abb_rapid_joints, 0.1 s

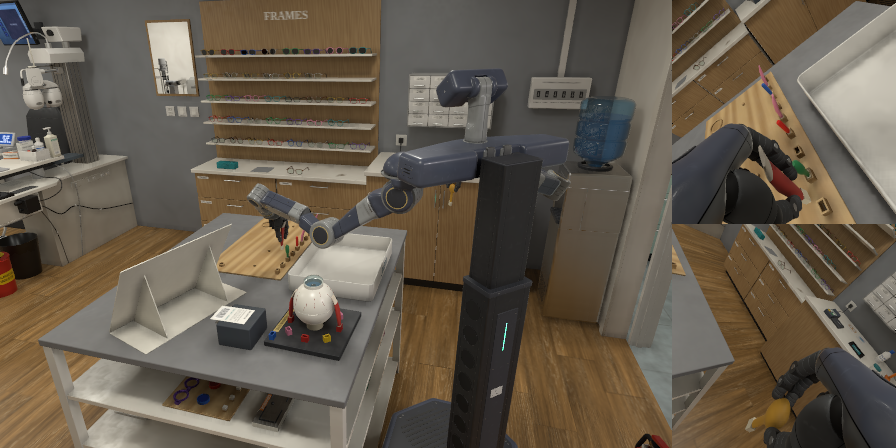R joints 75 73 -69 130 53 -88 48, 432 -269 1131, 14 -2 -99, 98 -10 14, 27, tips 15 24 124, 24 66 125, 6 65 126, -10 42 58, -22 41 52. L joints 39 60 -9 42 44 -92 -69, 590 428 981, -3 -4 -100, -75 66 0, 14, tips 16 -31 124, 24 -60 125, 6 -61 125, -10 -41 58, -21 -40 53. Torso joints 657. Base. Camera -963 910 1688, 84 -39 -38, -43 -90 -2
T_ROB_R: MoveAbsJ [75.5,73.3,-68.7,129.8,53.4,-88.3,48.2], vmax, fine, tool0;
T_ROB_R: g_MoveTo 26.8;
T_ROB_R: Set_thumb [14.6,23.5,124.3];
T_ROB_R: Set_index [24.0,65.7,125.2];
T_ROB_R: Set_middle [6.1,64.9,125.9];
T_ROB_R: Set_ring [-10.3,42.0,57.6];
T_ROB_R: Set_little [-21.6,41.4,52.1];
T_ROB_L: MoveAbsJ [38.8,59.8,-9.4,42.1,44.4,-91.7,-68.7], vmax, fine, tool0;
T_ROB_L: g_MoveTo 14.1;
T_ROB_L: Set_thumb [15.5,-31.3,124.2];
T_ROB_L: Set_index [23.6,-60.1,125.0];
T_ROB_L: Set_middle [6.3,-60.7,125.2];
T_ROB_L: Set_ring [-9.8,-40.7,58.4];
T_ROB_L: Set_little [-21.3,-39.9,52.9];
Set_torso [657.4];
Set_base [0.0,0.0,0.0];

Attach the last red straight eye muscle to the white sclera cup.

T_ROB_R: g_MoveTo 11.5;
T_ROB_R: Set_thumb [15.6,30.5,123.3];
T_ROB_R: Set_index [23.3,63.0,124.7];
T_ROB_R: Set_middle [6.1,59.7,123.8];
T_ROB_R: Set_ring [-10.5,42.2,57.4];
T_ROB_R: Set_little [-20.6,40.7,52.6];
T_ROB_L: MoveAbsJ [38.7,62.9,-8.9,44.2,44.6,-95.9,-65.4], vmax, fine, tool0;
T_ROB_L: g_MoveTo 0.0;
T_ROB_L: Set_thumb [15.5,-38.4,123.1];
T_ROB_L: Set_index [23.1,-56.3,123.7];
T_ROB_L: Set_middle [6.2,-56.7,123.5];
T_ROB_L: Set_ring [-9.9,-40.9,58.1];
T_ROB_L: Set_little [-21.2,-40.7,52.1];
Set_base [0.0,-0.2,0.0];
